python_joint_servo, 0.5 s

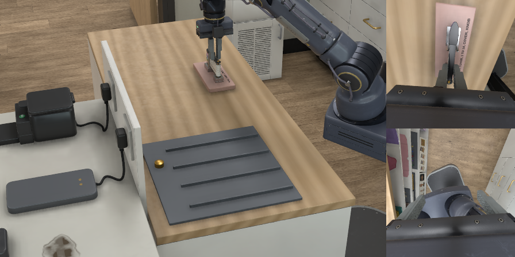R joints -30 -13 4 114 -16 90 53, 251 -170 281, 0 0 -100, -31 -95 0, 110. L joints 8 46 23 72 -39 74 -9, 566 204 94, -4 3 -100, -54 -84 0, 11. Torso joints 495. Base. Camera -666 1672 1000, 57 -63 -53, -75 -66 -2
right.servo_j([-0.528, -0.225, 0.062, 1.987, -0.271, 1.577, 0.925])
right.gripper.move(0.110)
left.servo_j([0.143, 0.801, 0.394, 1.261, -0.672, 1.299, -0.160])
left.gripper.move(0.011)
torso.move(0.495)
base.move(0.000, 0.000, 0.000)

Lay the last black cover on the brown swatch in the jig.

left.servo_j([0.169, 0.775, 0.404, 1.314, -0.671, 1.224, -0.164])
left.gripper.move(0.026)
